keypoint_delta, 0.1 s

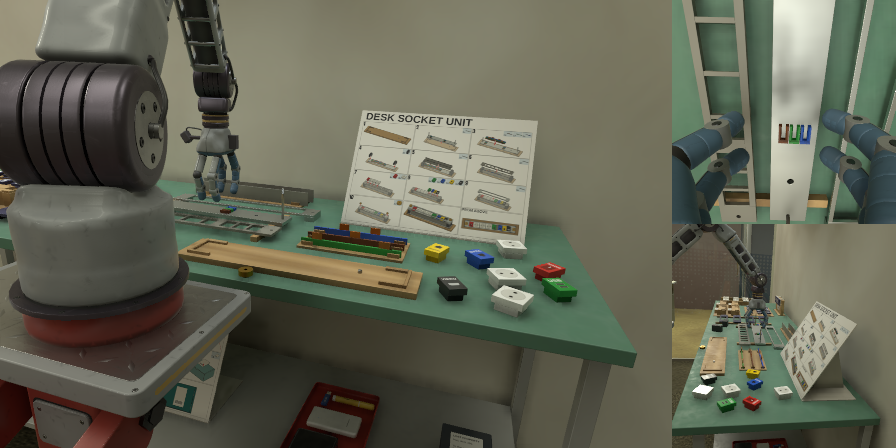R -269 250 1018, 0 100 0, 25 0 97, 65, tips 18 -41 147, 18 40 147, -18 40 147, -18 -40 147. Base. Camera 322, 1 30 95, 100 -4 0

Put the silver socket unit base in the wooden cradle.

R493518515493501497506499509t500496500i500504500m500504500r500496500
